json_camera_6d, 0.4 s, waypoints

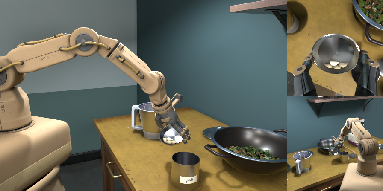R 104 133 794, 34 75 56, 72 17 -67, 88, tips 0 -53 122, 10 50 123, -10 49 123. Camera 1220, 0 -97 -24
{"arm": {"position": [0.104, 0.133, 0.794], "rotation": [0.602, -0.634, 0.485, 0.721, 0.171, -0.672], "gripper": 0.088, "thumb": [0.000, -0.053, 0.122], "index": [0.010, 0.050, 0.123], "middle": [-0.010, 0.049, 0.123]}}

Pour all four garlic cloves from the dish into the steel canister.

{"arm": {"position": [0.168, 0.129, 0.746], "rotation": [0.545, -0.797, 0.261, 0.633, 0.187, -0.751], "gripper": 0.073, "thumb": [0.000, -0.041, 0.124], "index": [0.010, 0.042, 0.124], "middle": [-0.010, 0.041, 0.124]}}
